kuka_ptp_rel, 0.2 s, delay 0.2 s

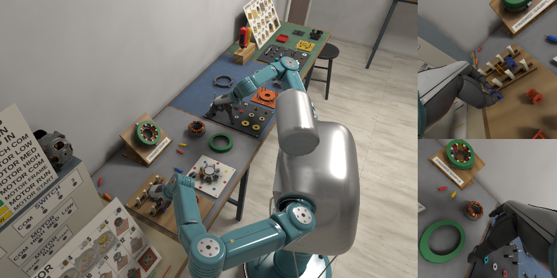R joints 132 74 -99 137 71 -88 77, 468 -299 123, 0 0 -100, 97 -26 0, 72, tips 16 -12 123, 15 106 124, 6 43 74. L joints 122 46 -109 112 64 -62 69, 586 181 52, 0 0 -100, -99 11 0, 11, tips 15 -28 124, 15 -65 126, 6 -44 74. Torso joints 168. Base. Camera 245 750 1062, 18 -68 -71, -97 -26 0

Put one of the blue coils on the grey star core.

L: GRIP(1.5)
L: SET_thumb({thumb_x 0.0, thumb_y -1.5, thumb_z 0.0})
L: SET_index({index_x 1.0, index_y 1.9, index_z 0.0})
